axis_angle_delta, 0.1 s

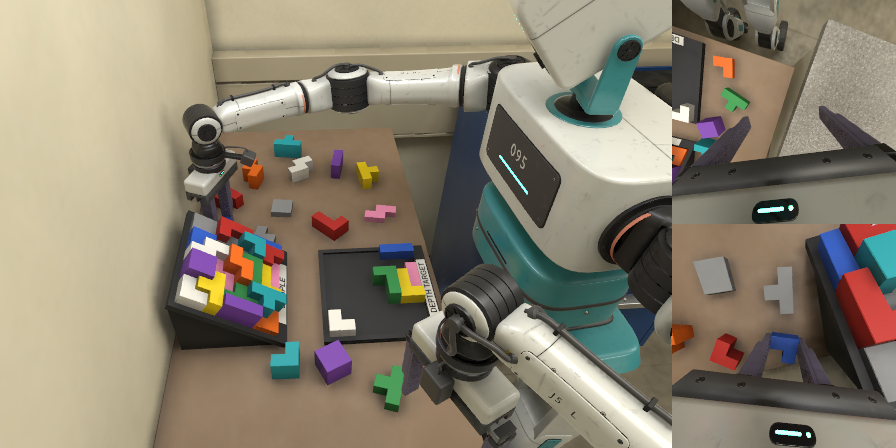R 630 -288 29, 0 0 -100, 48 88 0, 46. L 330 282 138, 0 0 -100, -34 94 0, 128. Base. Camera 526 560 778, -13 -73 -67, -99 17 1

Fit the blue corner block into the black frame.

right position: -1.4 0.0 2.6; rotation: 0.00 0.01 1.00 7.3; gripper: 3.8
left position: 0.0 0.0 0.0
base: 0.0 0.0 0.0
